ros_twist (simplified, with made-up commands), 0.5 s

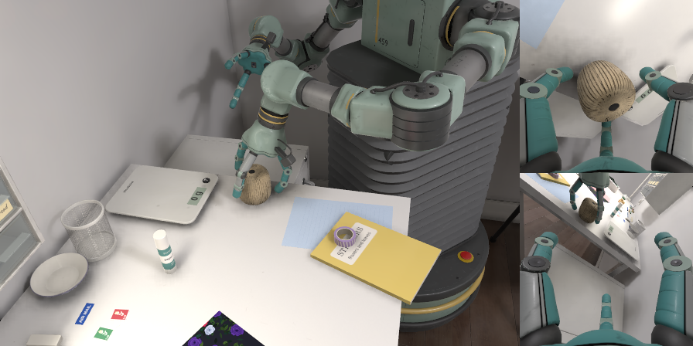R 431 -189 234, 65 71 -27, 76 -64 13, 142, tips 0 -82 147, 71 41 147, -71 41 147. L 563 87 162, 35 -9 -93, 80 54 26, 106, tips 0 61 147, 53 -31 147, -53 -31 147. Camera 872 837 811, -32 -72 -61, -88 47 -9

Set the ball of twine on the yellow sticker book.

right_twist: {linear: {x: 0.000, y: 0.000, z: 0.000}, angular: {x: 0.00, y: 0.00, z: 0.00}}
right_gripper: {position: 0.142}
right_thumb: {thumb_x: 0.000, thumb_y: 0.000, thumb_z: 0.000}
right_index: {index_x: 0.000, index_y: 0.000, index_z: 0.000}
right_middle: {middle_x: 0.000, middle_y: 0.000, middle_z: 0.000}
left_twist: {linear: {x: 0.000, y: 0.000, z: 0.000}, angular: {x: 0.00, y: 0.00, z: 0.00}}
left_gripper: {position: 0.076}
left_thumb: {thumb_x: 0.000, thumb_y: -0.028, thumb_z: 0.000}
left_index: {index_x: -0.032, index_y: 0.018, index_z: 0.000}
left_middle: {middle_x: 0.030, middle_y: 0.019, middle_z: 0.000}
